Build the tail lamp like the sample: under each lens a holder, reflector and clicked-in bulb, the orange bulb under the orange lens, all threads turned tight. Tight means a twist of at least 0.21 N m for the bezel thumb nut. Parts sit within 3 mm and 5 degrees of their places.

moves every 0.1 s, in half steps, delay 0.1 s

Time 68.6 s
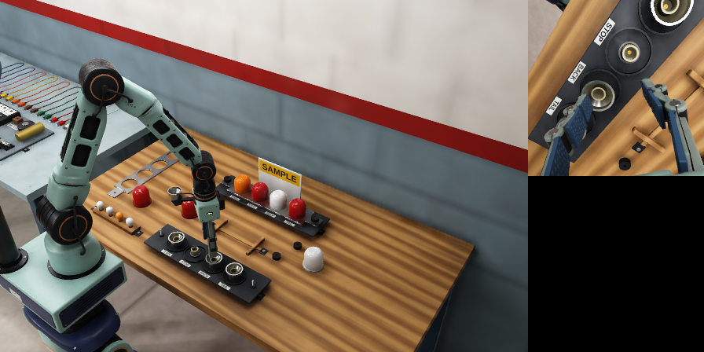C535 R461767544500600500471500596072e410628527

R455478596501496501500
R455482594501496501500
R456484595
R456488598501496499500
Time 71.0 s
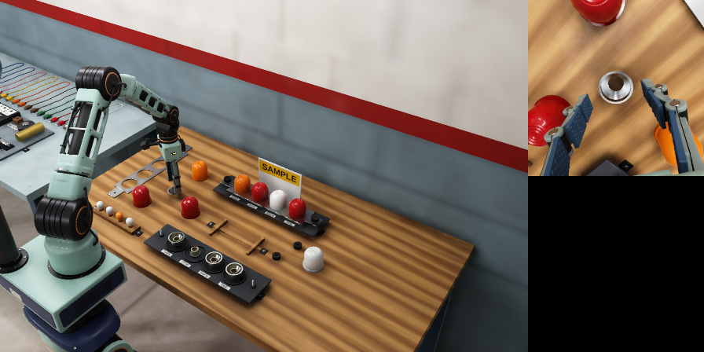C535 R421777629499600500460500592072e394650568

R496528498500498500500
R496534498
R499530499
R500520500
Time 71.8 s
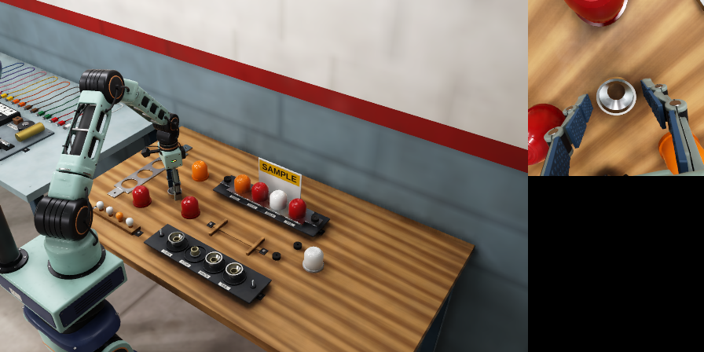C535 R421784629499600500459500591071e395654571

hold
hold
hold
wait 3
R500472497
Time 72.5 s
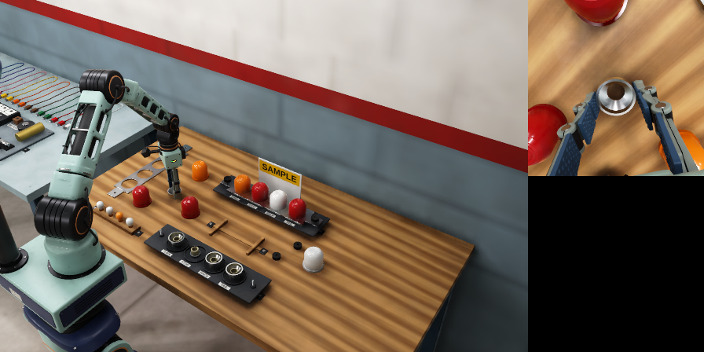C535 R421784629499600500459500591050e395654571

R503442492
R509424471
R519422449
R527434428
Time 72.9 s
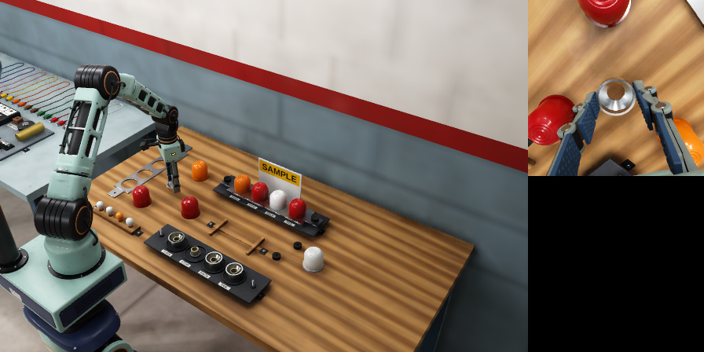C535 R421774626500600500459500591050e394647565

R531446414
R531464408
R533474404
R536482402
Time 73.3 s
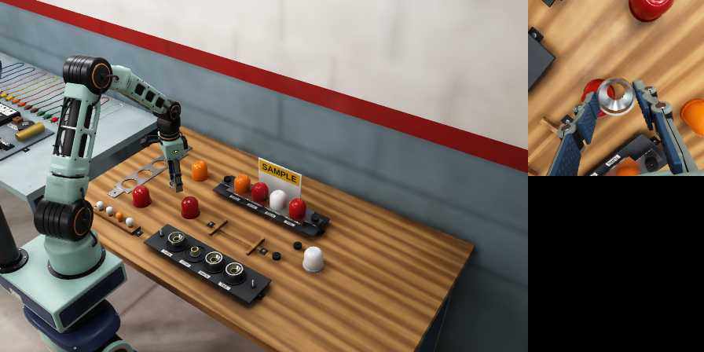C535 R428762608500600501459499591050e394634550

R536488399
R536496399
R534500400
R534504400
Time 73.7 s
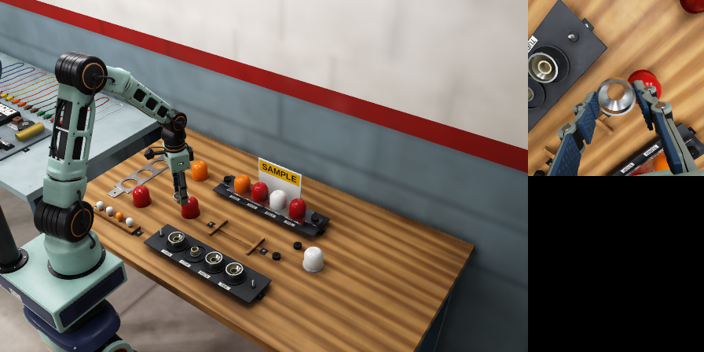C535 R436759583499600501459499591050e396627535

R534508403
R534516403
R533522404
R531526414
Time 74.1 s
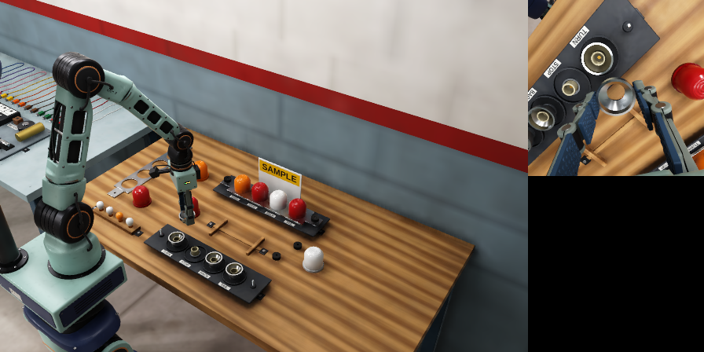C535 R444762562499600501459499591050e399625527

R526530426
R517534450
R510530472
R505518488
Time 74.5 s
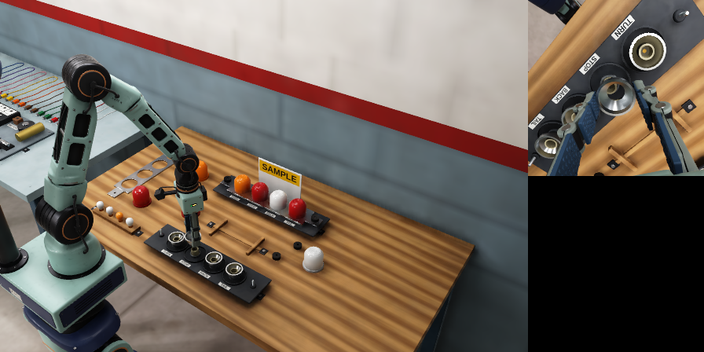C535 R448767548499600501459499591050e404626526

R502506496
hold
hold
R500504503
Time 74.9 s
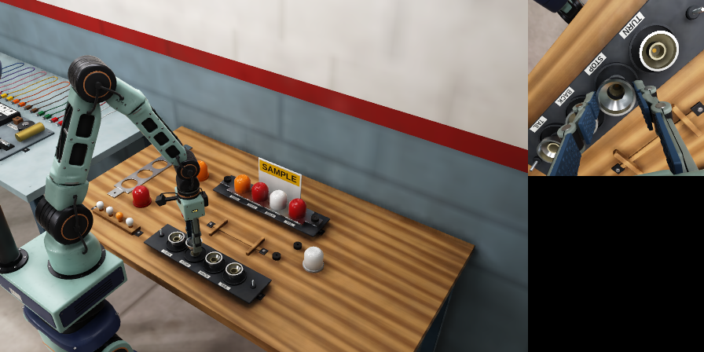C535 R449770546499600500459500591050e405627527

R500510503
R501514501
R500516500
R500518500
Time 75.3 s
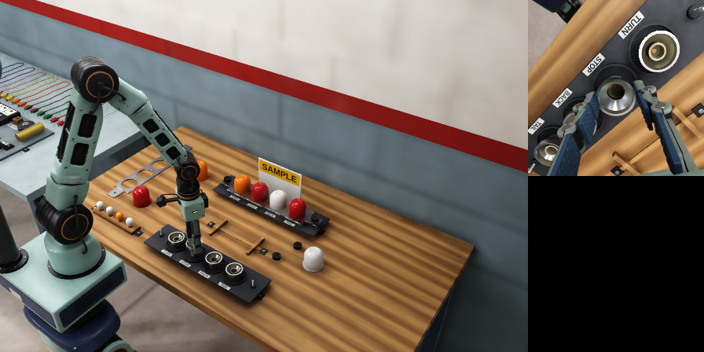C535 R449772547499600500459500591050e407627528

R500518500
R500516500
R500512500
R500506500
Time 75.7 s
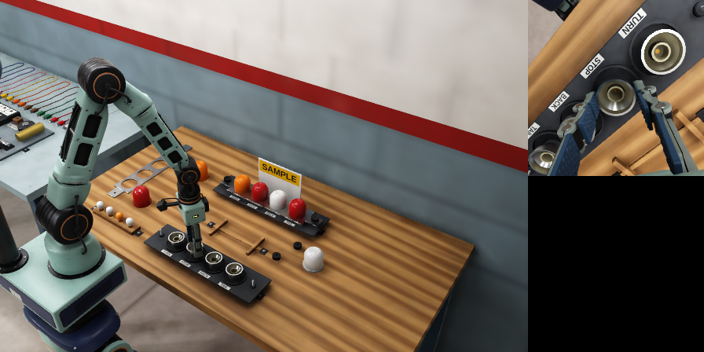C535 R449776547499600500459500591050e410629530

hold
hold
R500500500
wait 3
R500500500500500500513
hold
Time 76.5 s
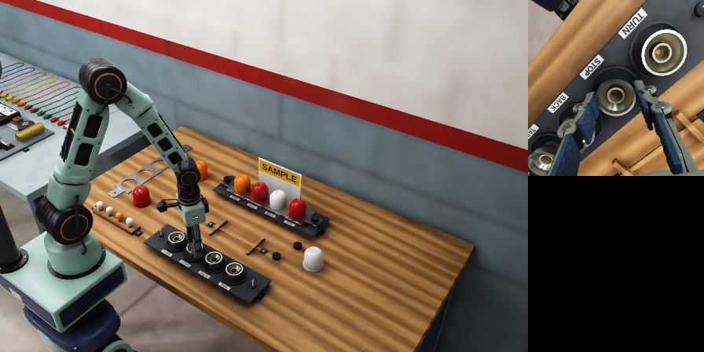C535 R449776547499600500459500591050e410629531

hold
hold
R499492501
R494470505500502500500
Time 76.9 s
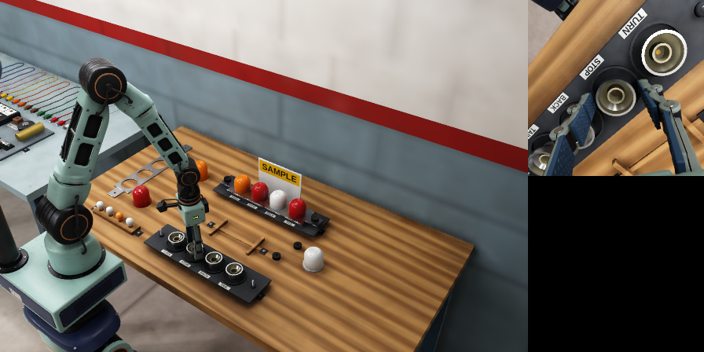C535 R449776547499600500459500591063e410629531

R476456516500504500481
R447460534500508500500
R425474548499510499500
R416482556499512499500
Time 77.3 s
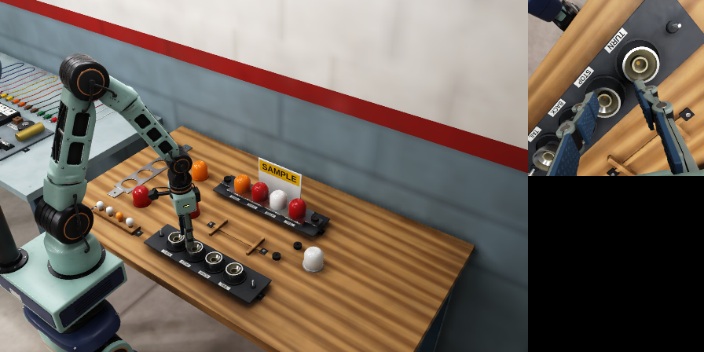C535 R439767554500600500464500593044e398624527

R412484557500512500500
R413488556501512501500
R412490557500512503500
R413492556500512503500
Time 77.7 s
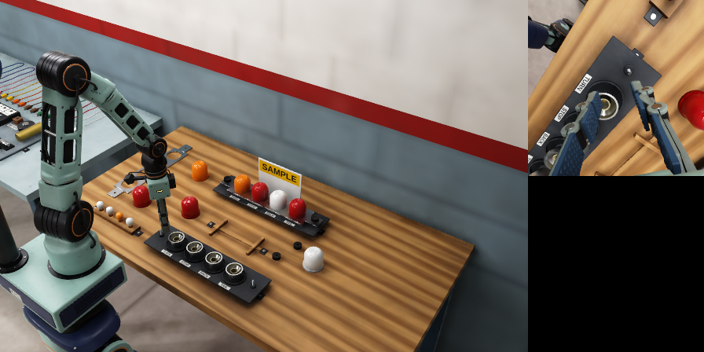C535 R422765564501600499472501596044e390623526

R414494557501512501500
R413496556501512501500
R412498557501512501500
R412500557501514501500
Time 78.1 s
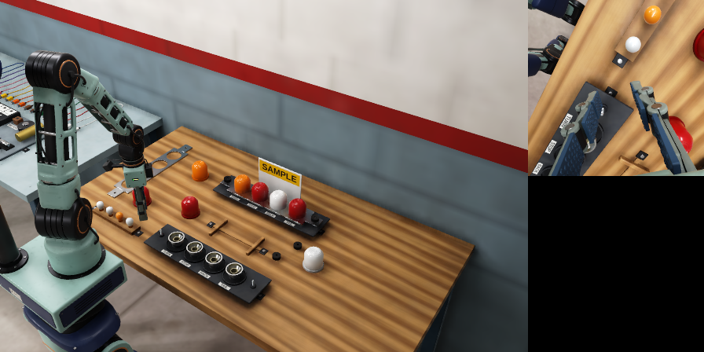C535 R403764577500600499480501598044e384623529

R412502557501512501500
R416506556501512501500
R417510555501512501500
R422514551501510501500
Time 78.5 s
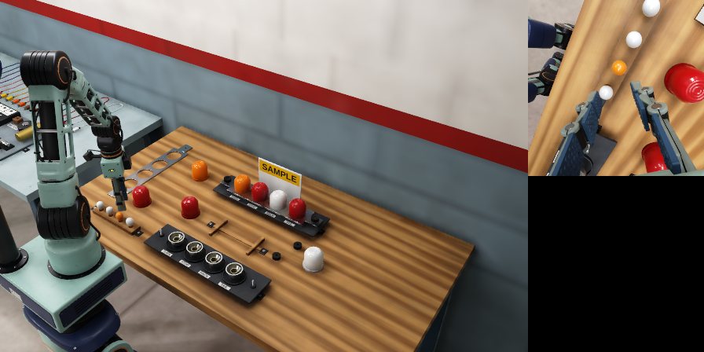C535 R383764590501600499490501599044e377625535

R434520543501510501500
R453526531501508501500
R473526518501506501500
R488514508
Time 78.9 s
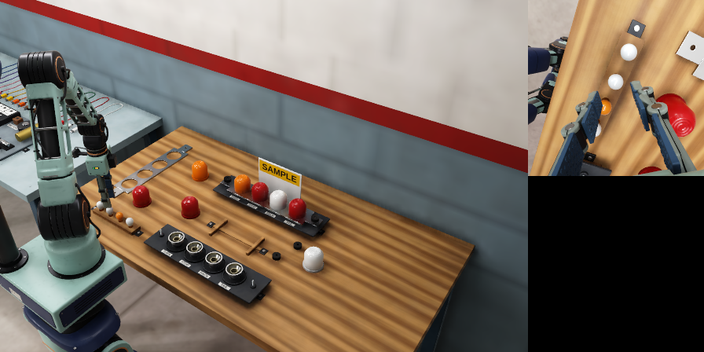C535 R370769598500600499497501600044e370629544

hold
hold
hold
R502520496
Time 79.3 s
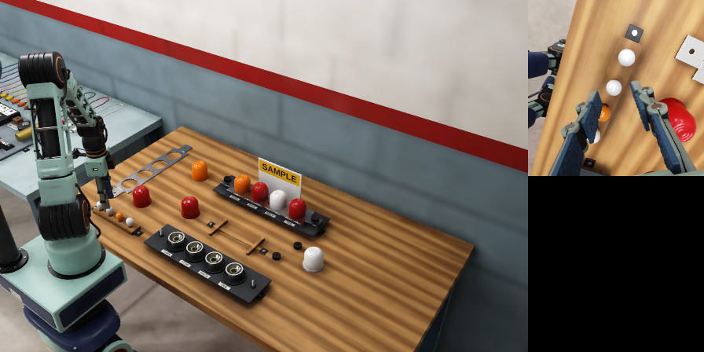C535 R370770598500600500498500600044e370630546

R502538493
R502540496
R500532500
R500518500
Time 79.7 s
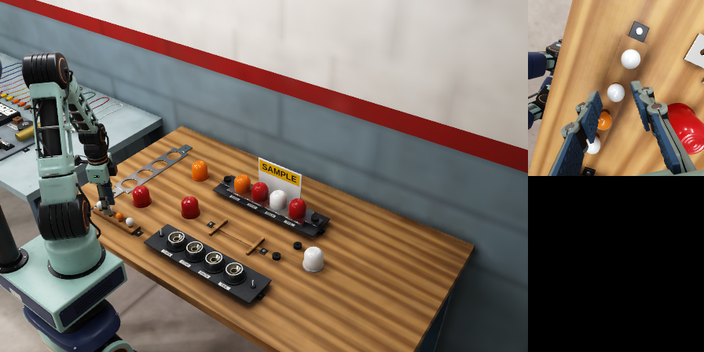C535 R370777598500600499497501600044e369633550

R500508500
hold
R500500500
R500500500500500500474
hold
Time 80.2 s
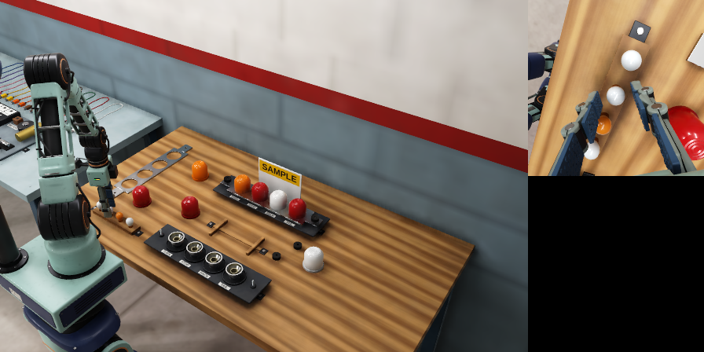C535 R370779598500600500497500600044e369634552

hold
hold
hold
hold
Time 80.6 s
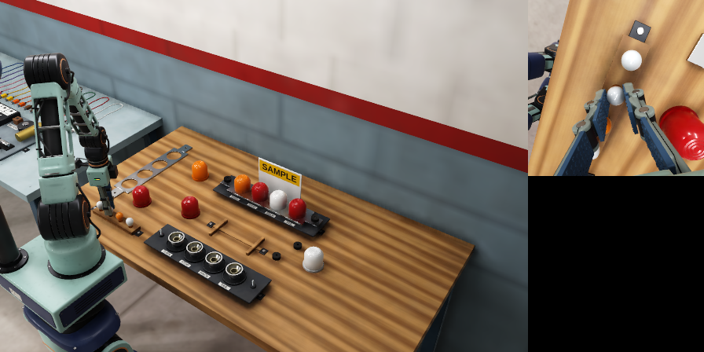C535 R370779598500600500498500600023e369634552

hold
hold
R500472500
R503440497500498500500
R513418491
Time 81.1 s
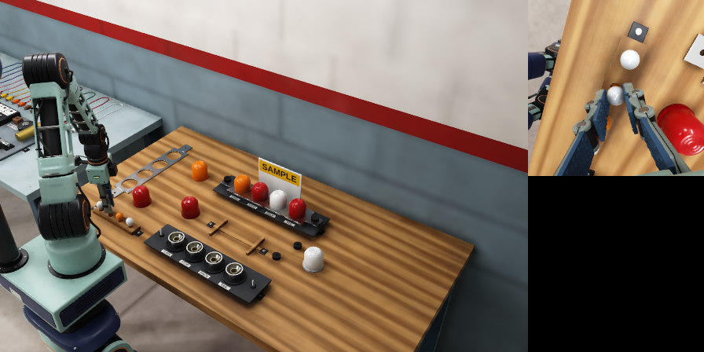C535 R370773597500600500497500600023e370631547

R527412482500496500500
R546420470
R565436458500498500500
R578454452497496500500
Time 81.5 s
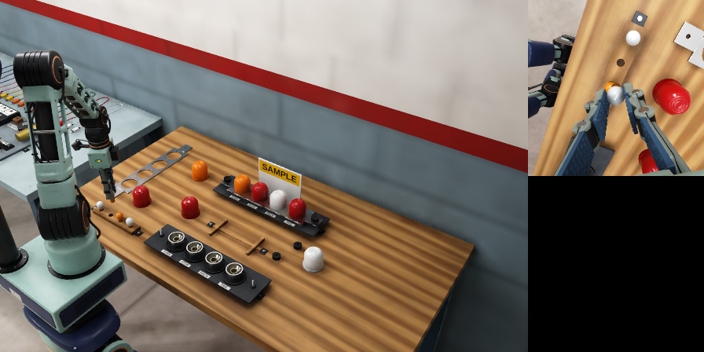C535 R377757593500600501495499600023e374624533

R585468446497496500500
R588482443499496499500
R588492443499496499500
R590500444
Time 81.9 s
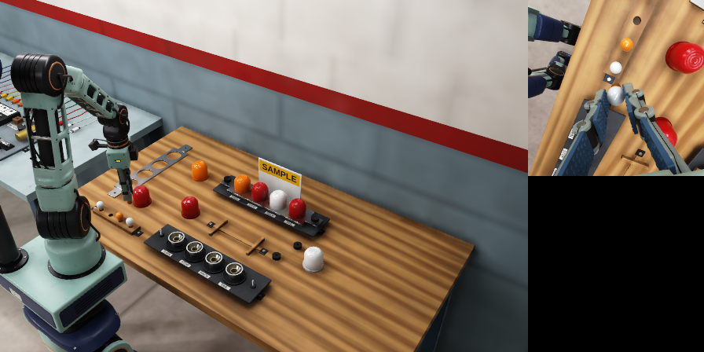C535 R399750579499600501491499600023e380620518

R588508446499496499500
R588514446
R590516444500496497500
R588520443
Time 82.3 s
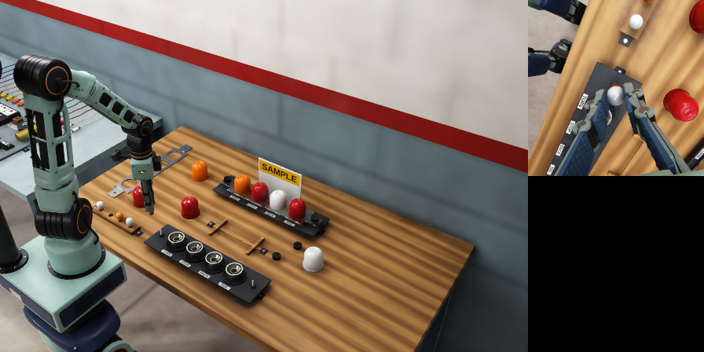C535 R418753567499600501488499599023e384620516

R588524443499498499500
R587526447497496497500
R585530448497496497500
R577532451499496499500
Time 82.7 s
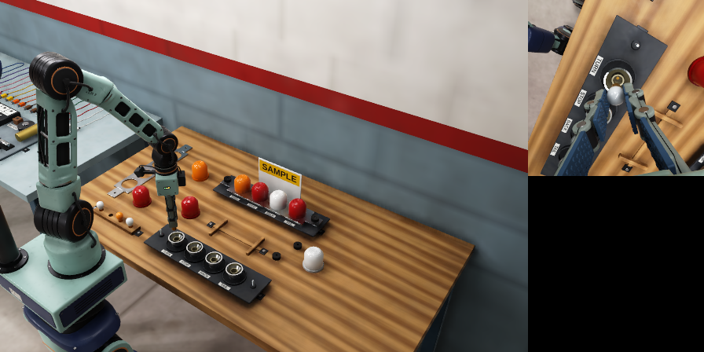C535 R437758554499600500486500599023e391622522

R568532456
R550530469
R531526481499498499500
R516516491
